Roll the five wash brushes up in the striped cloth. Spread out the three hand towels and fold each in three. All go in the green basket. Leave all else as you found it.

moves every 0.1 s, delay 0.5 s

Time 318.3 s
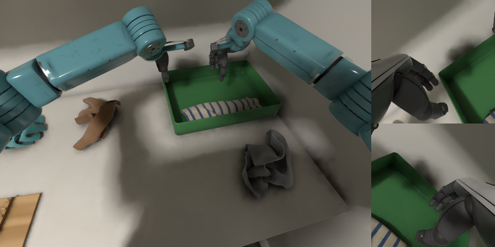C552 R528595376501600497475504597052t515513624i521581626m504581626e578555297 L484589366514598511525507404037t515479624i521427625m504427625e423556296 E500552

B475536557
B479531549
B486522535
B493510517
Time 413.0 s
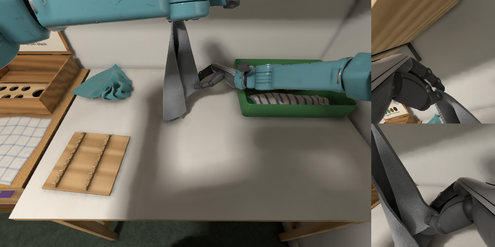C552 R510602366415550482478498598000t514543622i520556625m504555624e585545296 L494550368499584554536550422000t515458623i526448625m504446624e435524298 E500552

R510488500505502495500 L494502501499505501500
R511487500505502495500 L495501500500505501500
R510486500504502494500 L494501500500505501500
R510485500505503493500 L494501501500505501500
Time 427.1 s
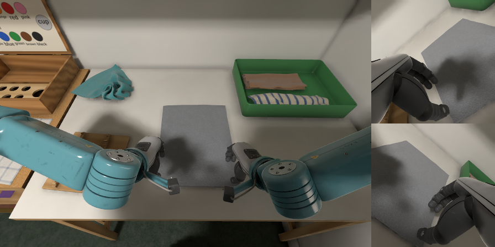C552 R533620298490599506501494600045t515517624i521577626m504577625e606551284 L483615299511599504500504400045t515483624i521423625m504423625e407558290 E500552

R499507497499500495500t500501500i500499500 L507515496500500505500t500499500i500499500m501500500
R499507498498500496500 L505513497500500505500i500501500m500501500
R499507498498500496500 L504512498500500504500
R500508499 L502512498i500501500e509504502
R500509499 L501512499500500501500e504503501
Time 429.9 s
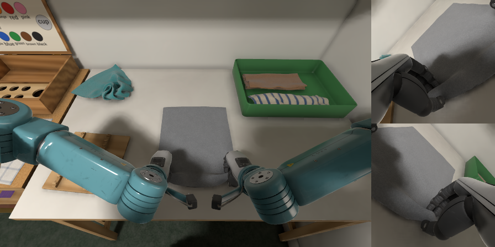C552 R533629296499600503500497600020t516531623i521565625m504567625e600557288 L487629297500600503500503400018t516467623i521436624m504433624e418566292 E500552

Rt501511497i500492498m500496499 Lt500498500i500503500
Rt500506498i500494498 Lm500502500
Rt501511496i499491497m500496499 Lt500493497i499506498m501504499
Rt501511496i499490497m500496499 Lt500493498
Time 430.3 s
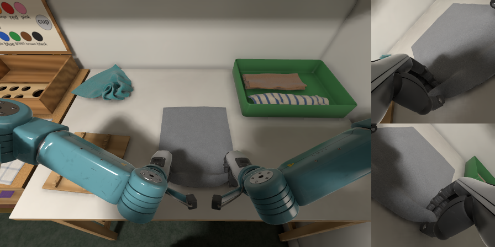C552 R533629296499600503500497600021t515530624i521565625m504567625e600556288 L487629297500600503500503400011t516463623i521438624m504436624e418566292 E500552

Rt501515494i499488496m500495499 Lt501487495i499509497m500506499
Rt502517493i500487495m501495498 Lt501485494i500511496m500506498
Ri500486495m501494498 Lt501484493i500512496m500506498
Rt502517493 Lt501483493i500512496m500506498
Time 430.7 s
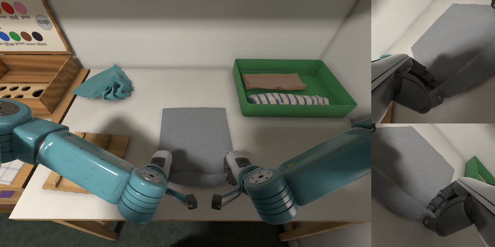C552 R533629296499600503500497600007t516540622i521561624m504562624e600556288 L487629297500600503500503400006t517461622i521441624m504438624e418566292 E500552

Li499512496
Rt501518492m500494498 Lt501482493m500507498
Ri498486495 Lt501482492i499513495
Lt502481492m501507497
Ri499485495 Li499514495
Rm500494498 Lm501507497
Rt502519492
Rm500493498 Lm500508497
Ri498485494
Rt502520491
Li500514494
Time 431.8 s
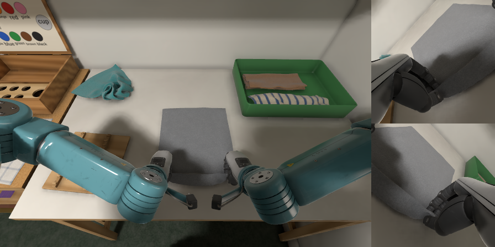C552 R533629296499600503500497600003t516541622i521559625m504560624e600556288 L487629297500600503500503400002t516460622i520443624m504442624e418566292 E500552

Ri500484494 Lt502480491
R501500500 L499500500498500500500
R501496501497501499500e500492502 L499496501497500500500
R501492503496500499500e501488502 L499492502497500500500
R500489504496500500500t502521491m500493497e503487501 L500490504497500500500
R500489504496500501500 L500490505496500500500
R500490505497500500500 L500489506496500500500
R500490506496500500500 L500490506496500500500
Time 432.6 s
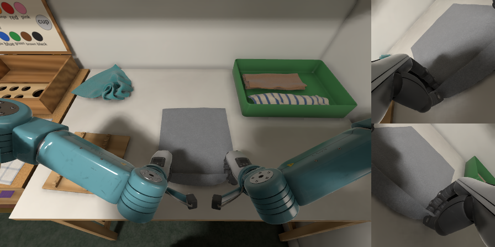C552 R533629296499600503500497600003t516540623i521558625m504559624e600556288 L487628297500600502500502400002t516460622i521443624m504442624e418566292 E500552

R500490507494500500500 L500490507495500500500
R500489509493500500500 L500490508493500501500
R500489510493500500500 L500489509493500500500
R500490510493500500500 L500489511493500500500
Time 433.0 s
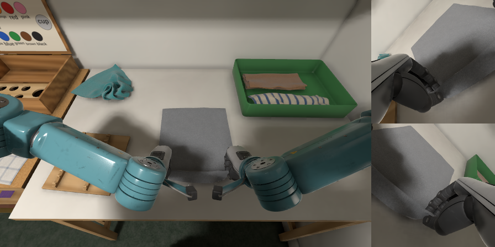C552 R533625297500600497501503600003t516540623i522558625m504559624e601551288 L486625298500600497500497400002t516460622i521443624m504442624e416563292 E500552

R500491511493500500500 L500491511493500500500
R500492512493500500500 L500493512493500500500e498489502
R500494512493500500500e499489501 L500494512493500500500
R500497512493500500500m501493497 L500497512492500500500
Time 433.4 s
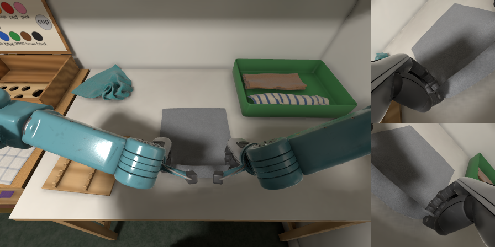C552 R533620300500599489501511599003t516540623i522558625m504558624e602546287 L486620300500599490500490401002t517460622i521444624m504443624e415559293 E500552

R500499513492500500500t502522490 L500499513492500500500
R501501514491500500500 L500501514491500500500
R501501515491500500500 L500501515491500500500
R500501515491500500500 L500501515491500500500
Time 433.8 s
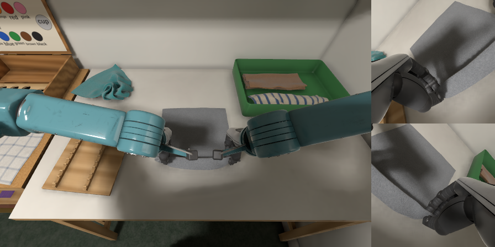C552 R533616304500598479500521598003t516540623i522558625m504558624e603542287 L487616305500598479499479402002t517460623i521444624m504443624e413555294 E500552

R500502515491500500500 L500502515491500500500
R500503515491500500500i498485494 L500502515491500500500
R500503514491500500500 L500503514491500500500
R500503512491500500500e489500506 L500503512491500499500
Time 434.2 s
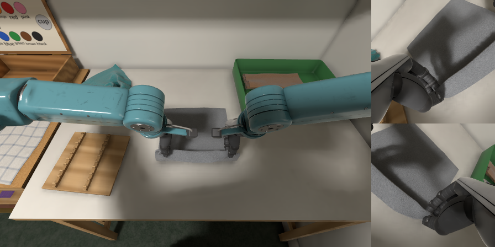C552 R533615309500595467501533595003t517540623i522557625m505558624e602539288 L487615310499595467500467405002t517460623i521444624m504443624e414553294 E500552

R500503511491500500500t502523490 L500504511491500499500
R500504511492500500500 L500505511492500500500
R500506510492500500500 L500506510492500500500
R500508509492500500500 L500507509492500500500
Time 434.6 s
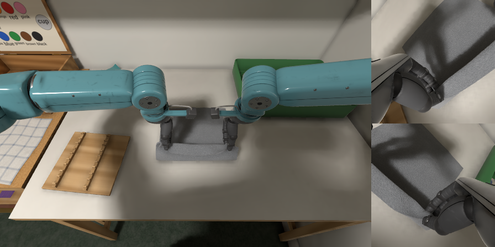C552 R533616315500589455501545589003t517539623i522557625m505557624e599540290 L487616316499589455500455411002t517460623i521444624m504443624e416553295 E500552

R500509509492500500500i499485494 L500509509492500500500
R500510509492500500500 L500510509493500500500
R500510508492500500500i500485494 L500510508493500500500
R500508505494500500500 L500509505494500500500
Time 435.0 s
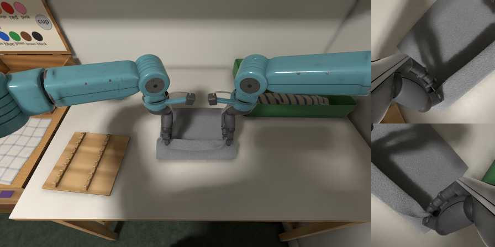C552 R533617320500582443500557582003t516539623i521557625m505557624e594541292 L487617320500582443499443418002t517460623i521444624m504443624e420555296 E500552

R500505502 L500505502
L500501500499500501500
hold
L500500501500500500500
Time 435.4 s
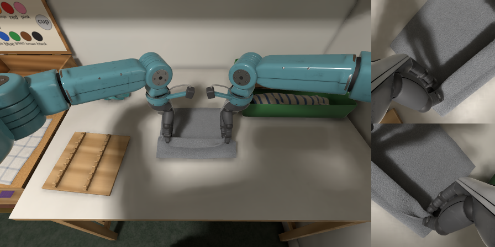C552 R533621324500575433500567575003t515539624i519557625m505557624e589545295 L487621324500575434499434425002t517460623i521444624m504443624e426557297 E500552

hold
hold
hold
hold
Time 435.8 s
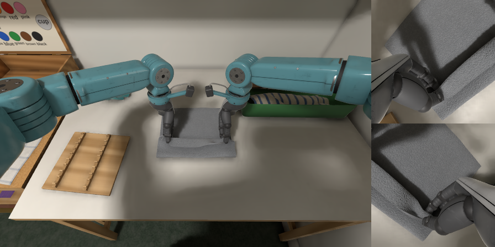C552 R533623325500571429500571571003t516539624i521556625m505557624e586548296 L487623325500571429499429429002t517460623i521444624m504443624e430559297 E500552

R500500500499500500500
hold
R500500500
hold
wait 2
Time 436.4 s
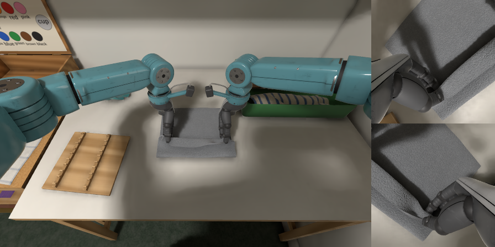C552 R533623325500571430500570571003t516539624i521556625m505557624e586548296 L487623325500571429499429429002t517460623i521444624m504443624e430559297 E500552

R500500500501500500500
R500500501502500500500t501521491i499487495m500495498 L500500500501500500500t501481492i500512496m500506498
Rt501515494i499491496m500497499 L500500500502500500500t500486495i500509497m500504499
R500500501502500500500t500504498i500498499m499501500 L500500501502500500500t499498499i500501500m500499500e498496501
R500501501t499494500i500505500m499505501 L500500502502500500500t498506501i500494501m500495501
R500500502502500500500t499495501i500504501m500504501 Lt498506501i500495501
Rt499491501i500508501m500507501 L500500501501500500500t498510501i500492501m500493501
